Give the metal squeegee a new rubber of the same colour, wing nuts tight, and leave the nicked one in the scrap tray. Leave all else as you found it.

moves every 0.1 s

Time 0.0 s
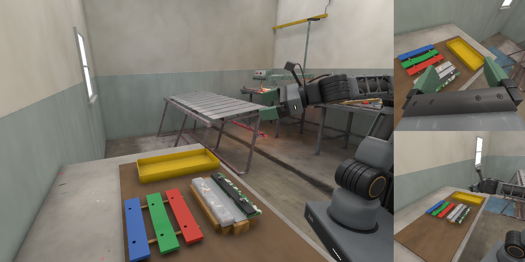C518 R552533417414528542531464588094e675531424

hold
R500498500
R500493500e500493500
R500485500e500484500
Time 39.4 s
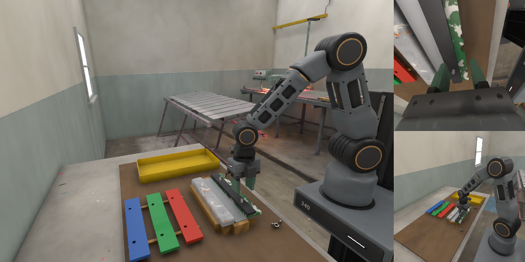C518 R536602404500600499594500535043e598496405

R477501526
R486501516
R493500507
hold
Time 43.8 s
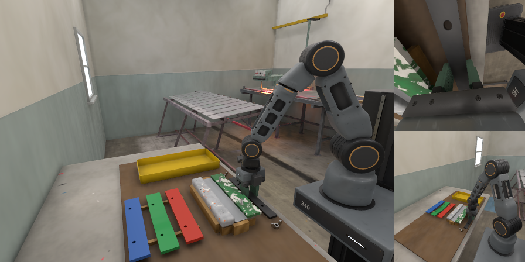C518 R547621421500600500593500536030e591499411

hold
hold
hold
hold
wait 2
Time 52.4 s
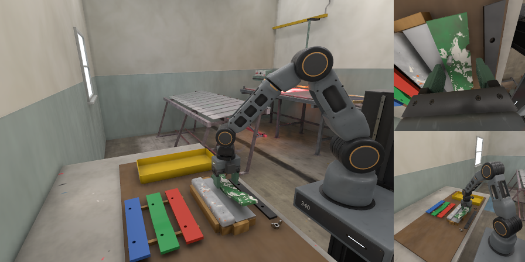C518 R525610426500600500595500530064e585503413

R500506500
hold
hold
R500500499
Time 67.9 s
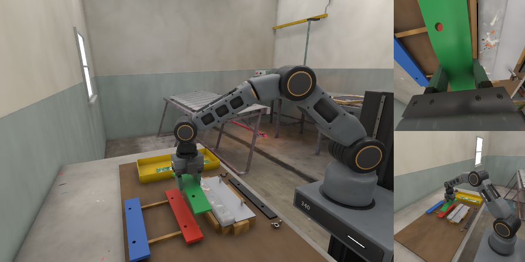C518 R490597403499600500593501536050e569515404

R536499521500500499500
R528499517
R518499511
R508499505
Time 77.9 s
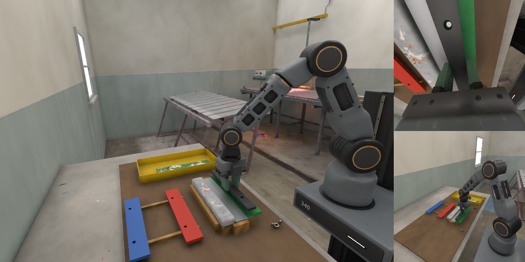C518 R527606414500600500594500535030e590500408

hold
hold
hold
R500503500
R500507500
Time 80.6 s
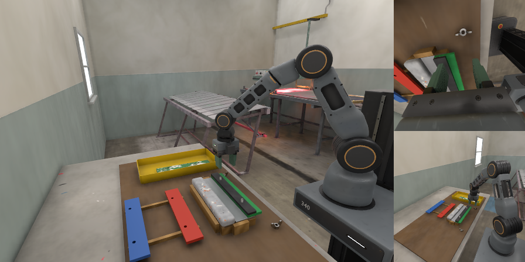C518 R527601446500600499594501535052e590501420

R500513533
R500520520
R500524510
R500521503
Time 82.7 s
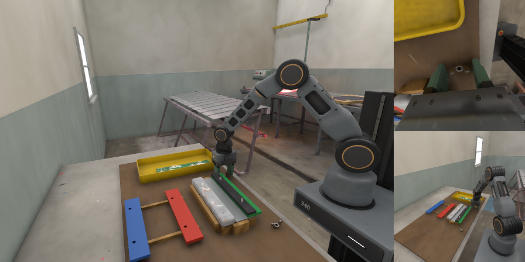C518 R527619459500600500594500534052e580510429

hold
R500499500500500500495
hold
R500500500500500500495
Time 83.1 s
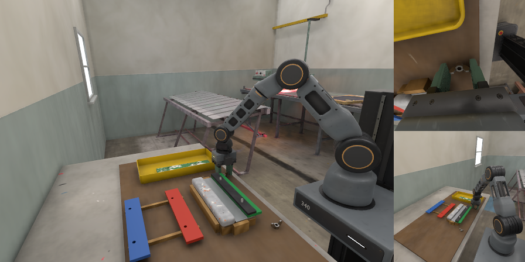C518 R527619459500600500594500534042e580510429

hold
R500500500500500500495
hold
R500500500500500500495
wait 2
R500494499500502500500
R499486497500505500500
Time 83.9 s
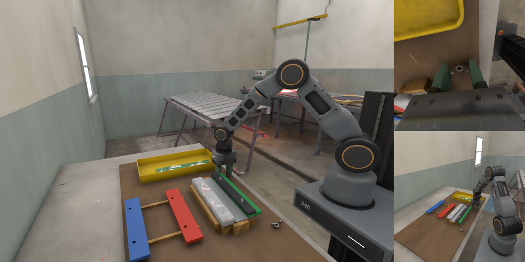C518 R527618459500600500594500533040e581510429

R499475495500509500500
R498467493500512499500
R497467488500515499500
R495473480500518500500
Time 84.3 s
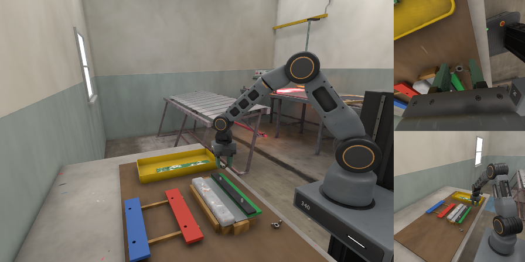C518 R527607457500600500598500519040e586504424

R493483470500521500500
R491492463500523500500
R490497461500523500500
R490498464499521500500
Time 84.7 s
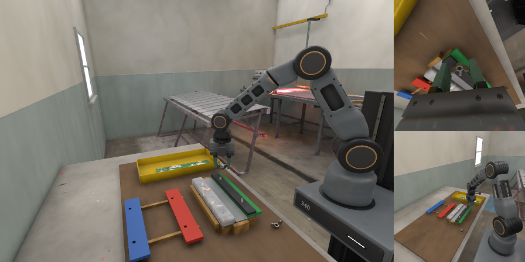C518 R523600443500600501599500486040e588502417

R493499472499516500500
R495499482500510500500
R498500491500505500500
hold
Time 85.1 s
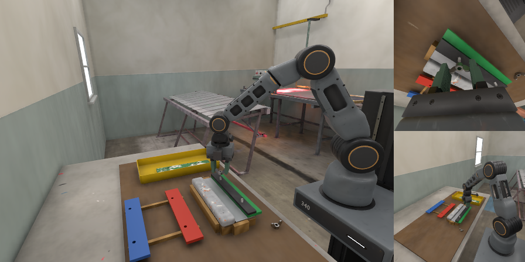C518 R520600432500600500594500466040e587501414

hold
hold
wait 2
R500502500
R500504500
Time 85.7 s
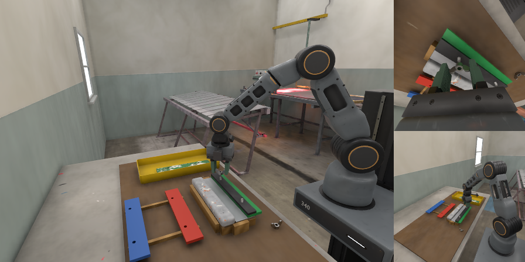C518 R520600432500600500594500465040e587502414

R500505500
R500506500
R500507500
R500507500
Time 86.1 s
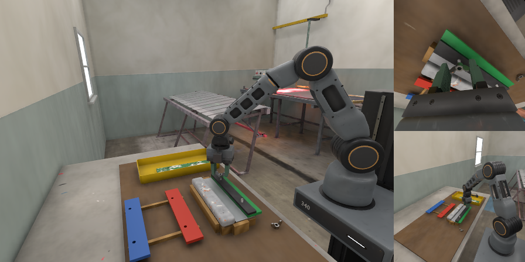C518 R520603432500600500594500466040e586502414

R500506500
R500505500
R499503500500504501500
R500501500500520500500
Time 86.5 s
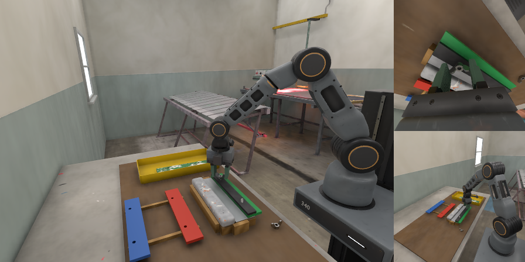C518 R520604432500600500593500463040e585503415

R499502500500537500500
R499502500500545500500
R499502500500546500500
R499502500500547500500
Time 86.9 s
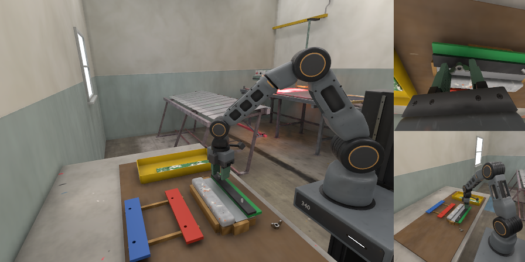C518 R520604432500600500556500417040e585503415

R499501500500544500500
R499501500501527500500
R499501500501510500500
hold
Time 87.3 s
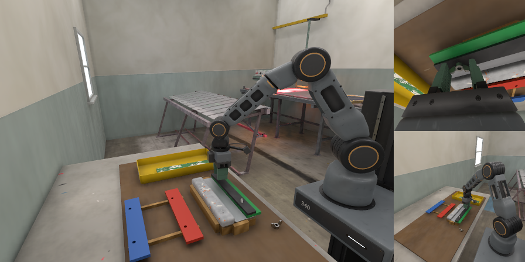C518 R520604432500600500517500401040e585503415

hold
R499501500500500500512
hold
hold
hold
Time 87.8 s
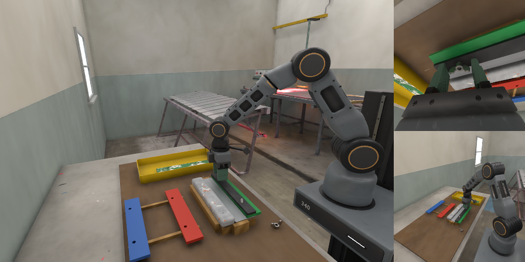C518 R520605432500600500517500401051e585503415

hold
hold
R500500500500497501500
R500499500500479500500
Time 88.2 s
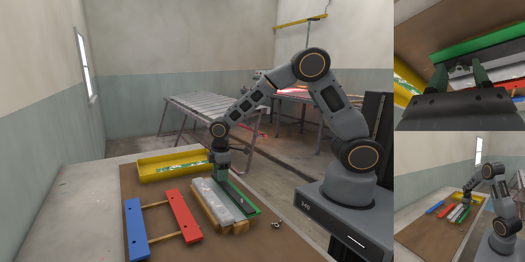C518 R520605432500600500519500402052e585503415

R500498500500460500500
R500498500500451500500
R498498500500454500500
R484499498500478500500
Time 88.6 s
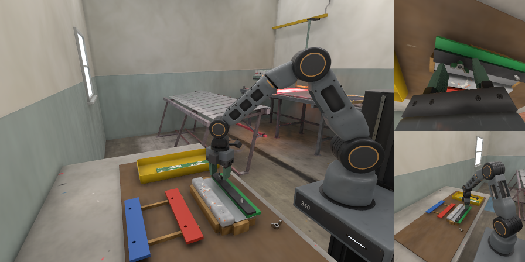C518 R519604432500600500577500436052e585503414

R471500497500505500500
R472501499500517500500
R481501505500519500500
R492500520500519501500
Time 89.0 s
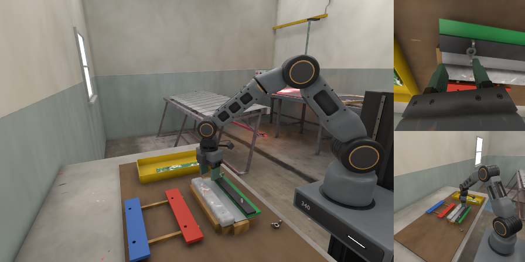C518 R509604433501600500560500420052e578508415

R501500533500519501500
R512500533500519500500
R523500522500519500500
R534500508501519500500
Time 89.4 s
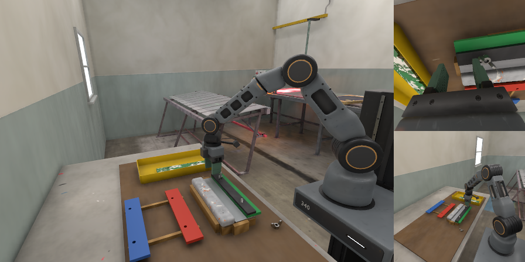C518 R516604444500600500534500406052e580507420

R541500498501518500500
R535500492500518500500
R523500488500519499500
R506500480500519499500
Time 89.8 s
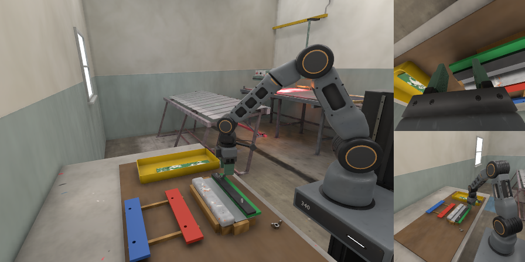C518 R528604440500600500505500400051e589501418

R491500473500518500500
R482500480500518500500
R479500493499518500500
R476500510499518500500
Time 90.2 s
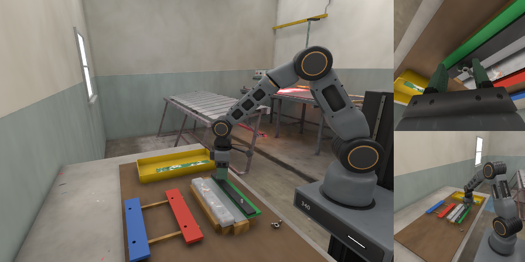C518 R523604434500600500481500402052e586502415

R476500521500519500500
R484501522500519500500
R496500518500519501500
R515500515501519501500
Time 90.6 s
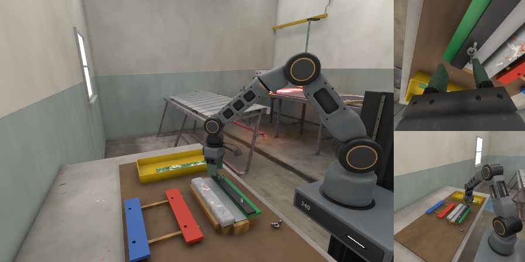C518 R517604442500600500451500413052e581506419

R531500513501518500500
R535500502500518500500
R530500489500518500500
R521500473500518499500
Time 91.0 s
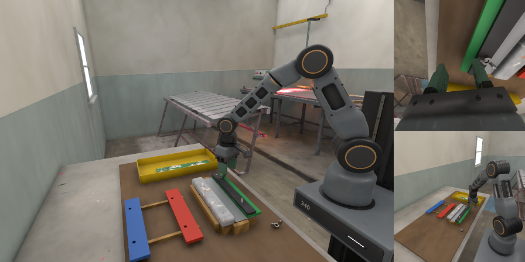C518 R529605443499600500431500428052e590501418

R514500462500518499500
R507500465500519500500
R499500474500519500500
R484500487500518500500
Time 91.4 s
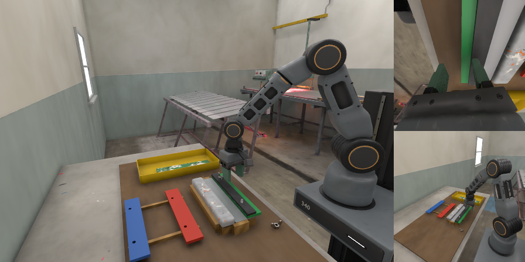C518 R531605428500600500411500454051e593498412

R471500497500518500500
R473500508500519500500
R484500517499519500500
R499500526500518501500
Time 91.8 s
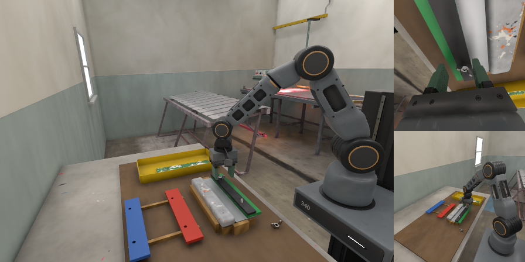C518 R523605431501600500403501477052e587502414

R510500530500518501500
R514500523500519500500
R515500511500519500500
R520501492500519500500
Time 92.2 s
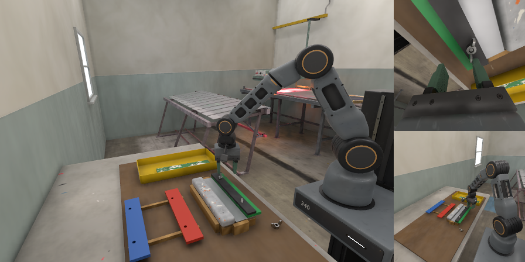C518 R528605440499600500400499509052e589501417

R525500477500519500500
R517500469500518499500
R501500468500518499500
R483500469500518499500
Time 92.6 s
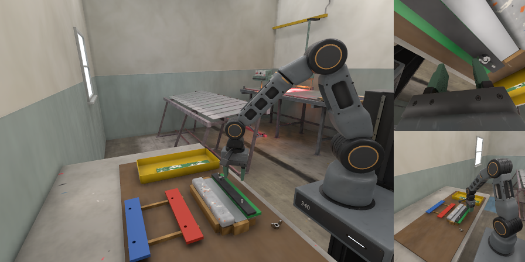C518 R533605429500600500406500534052e594498412

R472500471500518500500
R471501479500518500500
R476501490500517500500
R483500509500511501500
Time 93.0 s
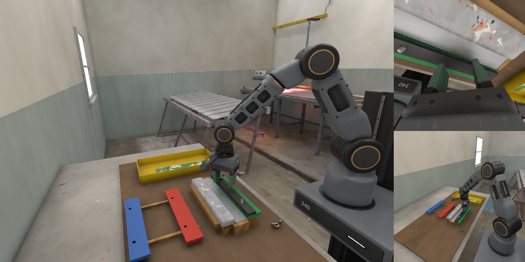C518 R522605420500600500420500560051e587501410

R488500524
R495500530
R501500527
R504500516
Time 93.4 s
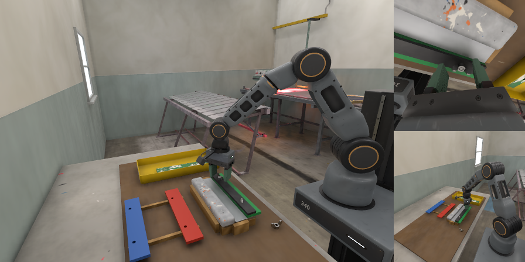C518 R520605431500600500420500561052e585503414

R502500506500500500500
hold
R500500500
R500500500500496500500
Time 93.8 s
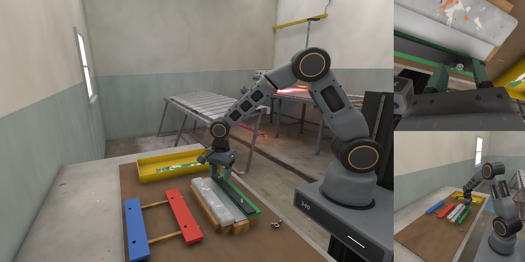C518 R520605432500600500421500561052e585503415

R500500499500479500500
R500500500500461500500
R500500500500452500500
R499500500500451500500
